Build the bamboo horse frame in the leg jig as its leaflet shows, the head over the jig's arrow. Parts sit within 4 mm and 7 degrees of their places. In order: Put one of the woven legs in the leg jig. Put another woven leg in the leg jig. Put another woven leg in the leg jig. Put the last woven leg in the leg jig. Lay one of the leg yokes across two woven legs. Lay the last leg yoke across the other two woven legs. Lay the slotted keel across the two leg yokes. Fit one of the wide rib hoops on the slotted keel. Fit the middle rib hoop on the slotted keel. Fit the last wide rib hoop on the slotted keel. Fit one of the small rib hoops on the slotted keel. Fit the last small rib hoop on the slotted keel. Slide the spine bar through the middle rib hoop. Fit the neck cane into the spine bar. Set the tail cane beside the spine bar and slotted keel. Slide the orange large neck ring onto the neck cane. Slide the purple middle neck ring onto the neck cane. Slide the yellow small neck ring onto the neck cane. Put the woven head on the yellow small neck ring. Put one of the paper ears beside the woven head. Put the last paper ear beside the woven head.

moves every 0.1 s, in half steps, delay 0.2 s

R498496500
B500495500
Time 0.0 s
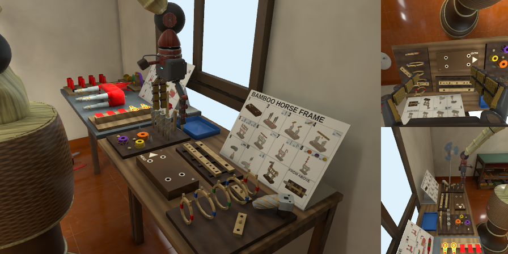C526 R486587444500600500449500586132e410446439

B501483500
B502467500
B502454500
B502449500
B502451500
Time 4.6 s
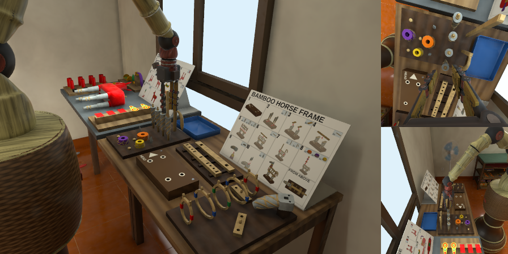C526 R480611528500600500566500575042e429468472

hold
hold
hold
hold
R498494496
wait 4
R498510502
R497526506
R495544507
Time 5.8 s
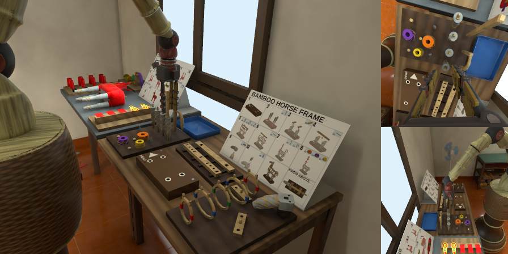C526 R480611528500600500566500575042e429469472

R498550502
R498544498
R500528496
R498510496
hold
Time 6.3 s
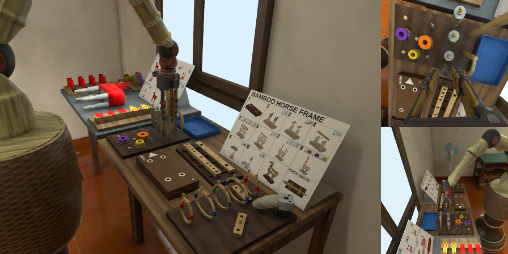C526 R479622529499600499566501575042e432475476

R500496498
hold
hold
hold
R498496498502500500478
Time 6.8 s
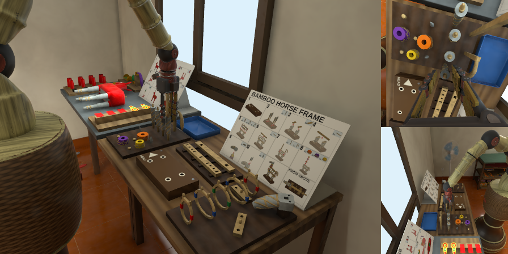C526 R479623529499600500566500575042e432476476

hold
hold
R500496496
hold
hold
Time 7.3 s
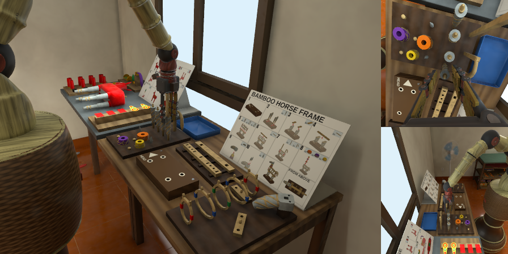C526 R479623529500600501566500575040e432476476

hold
hold
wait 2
R500494498
R500484498
R500472496
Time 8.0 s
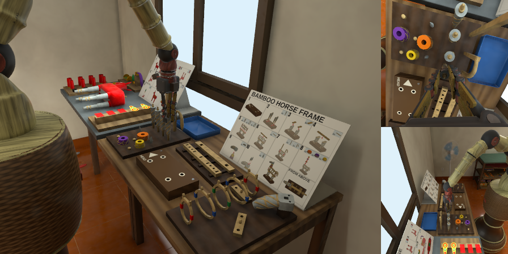C526 R479623529500600501566500575023e432475476

R502466482
R506466463
R515470434
R520472407
R523478391
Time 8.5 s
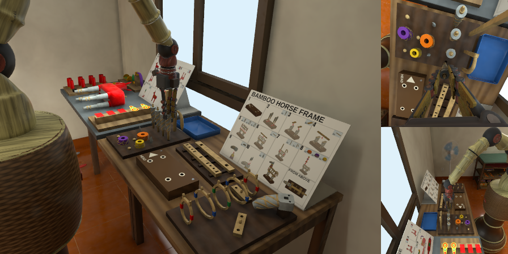C526 R480617525500600501566499575023e431470470

R522478387
R524482387
R524482385
R524484385
R524484385
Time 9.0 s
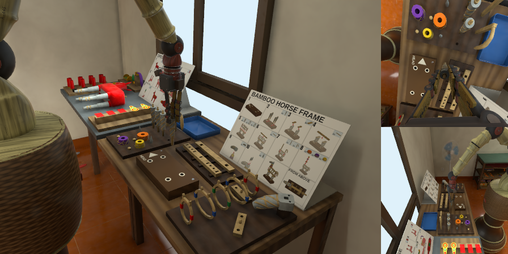C526 R486612498500600501566499575023e433462454

R524484385
R524486387
R523488389
R521492397
R517498414
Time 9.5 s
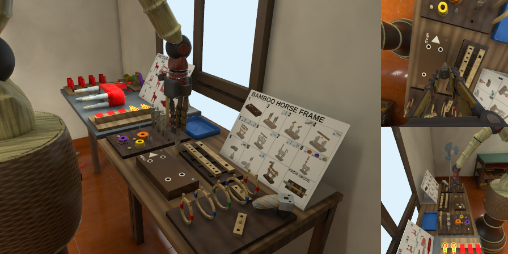C526 R492609469500600501566499575023e434457439

R515502434
R508508461
R504514481
hold
hold
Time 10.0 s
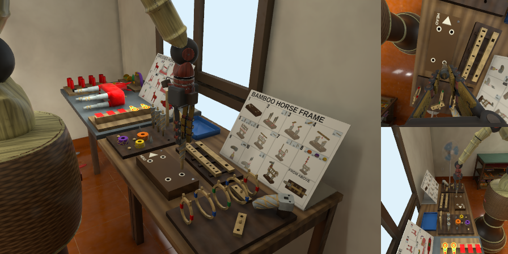C526 R496610452499600501567500575023e436457433

R498496500
hold
R498498498
hold
hold
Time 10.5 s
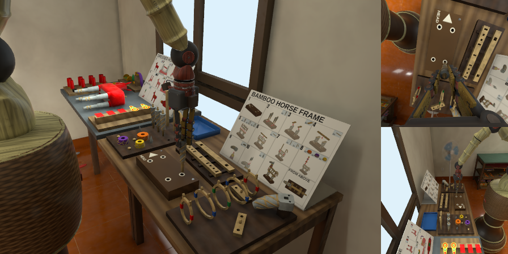C526 R496611452500600500566500575023e437458433

R498498500
hold
R498498500
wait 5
R498500500
R496504500
R496508500
R496508500
R498506500
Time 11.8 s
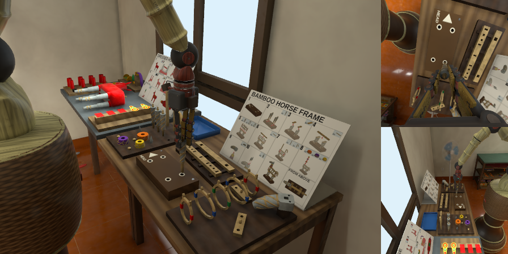C526 R496613452500600500566500575023e437459433

R498504498
R498504498
R498506498
R498508500
R498510500
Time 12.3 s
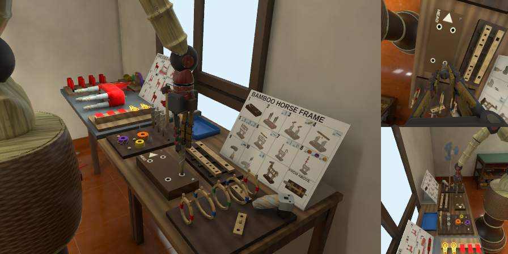C526 R495615452500600500566500575023e439460434

R498510498
R500508498
R500508498
R498510500
R498510498
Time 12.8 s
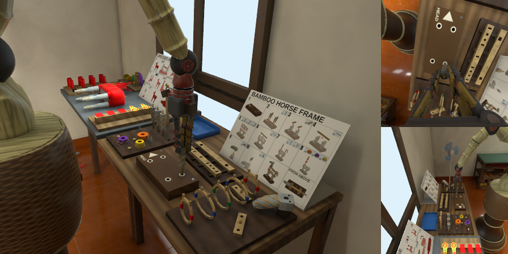C526 R496618452499600500566500575023e440462434

R498508500
R498508498
R498508498
R498510498
R498510500
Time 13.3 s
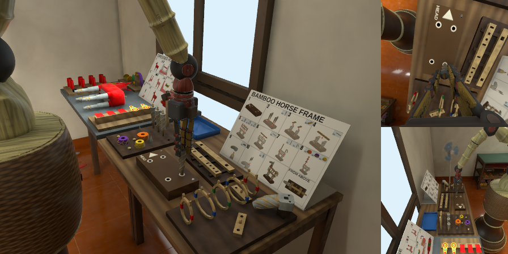C526 R495621452500600500566500575023e442464435

R498510500
hold
hold
R498496498
hold
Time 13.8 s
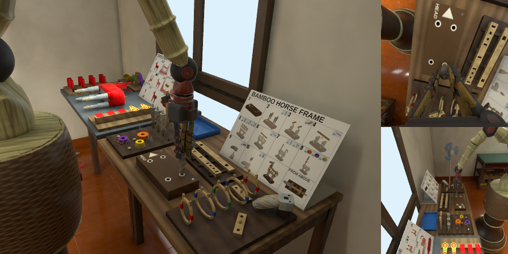C526 R496623452500600500566500575023e443465435

hold
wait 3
R498498498500500500519
hold
hold
hold
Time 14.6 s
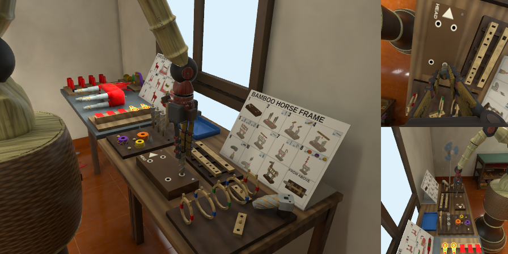C526 R496623452500600501566500575023e443464435

hold
hold
hold
hold
R498488500
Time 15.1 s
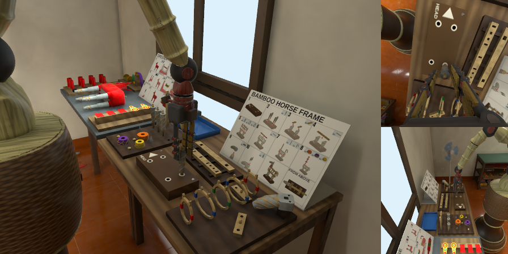C526 R496623452500600500566500575042e443465435

R498466498
R498446500
R498436500
R495440513
R488450541
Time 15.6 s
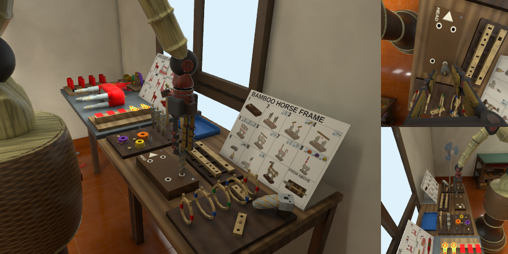C526 R495614452500600501566500575042e438459434

R479466573
R474478597
R469486610
R466492614
R468496614
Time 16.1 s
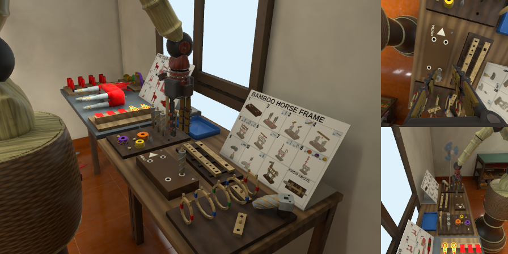C526 R491606471500600500566500575042e431456441

R467500612
R469500612
R468500614
R468500614502502500500
R467500612
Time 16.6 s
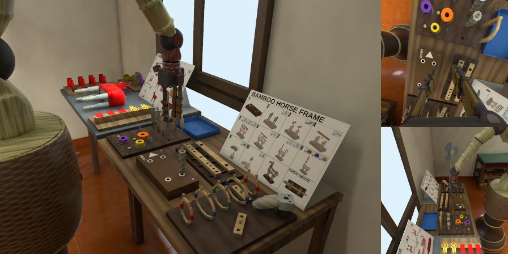C526 R483607500500600499566500575042e428459456

R469502612
R469502610
R473504603
R475506587
R481510568
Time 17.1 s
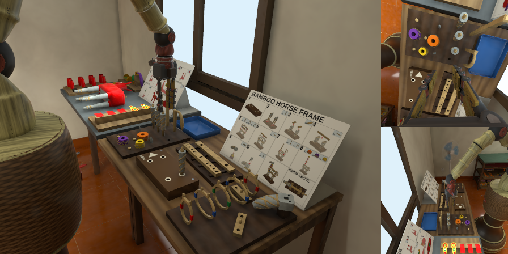C526 R475608529500600499567501574042e425466471

R486510544
R492510523
hold
hold
hold
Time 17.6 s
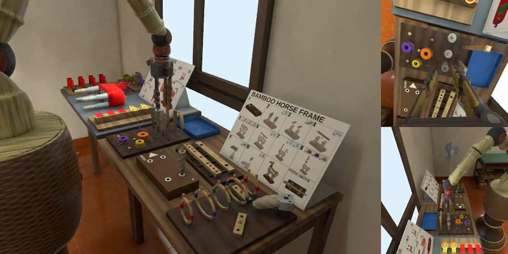C526 R472610540500600500567500574042e425470478

hold
hold
R500496496
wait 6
R500514498
R500534498
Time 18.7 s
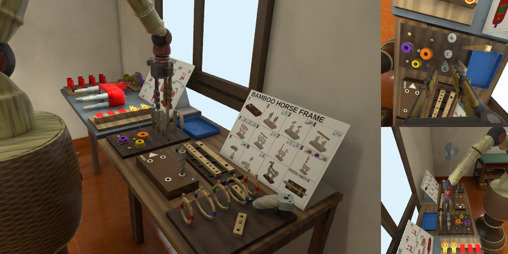C526 R472610539500600500567500574042e425470477

R500552498
R500550500
R500540500
R500524498
hold
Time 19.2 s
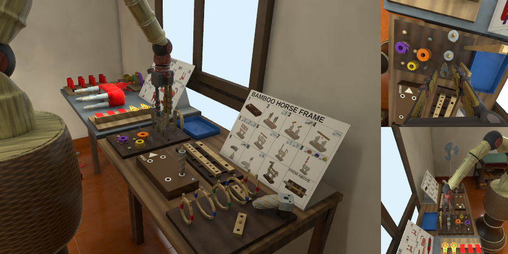C526 R473622540500600500567500574042e428477481

R498500496
hold
hold
hold
R500496498500500500478
hold
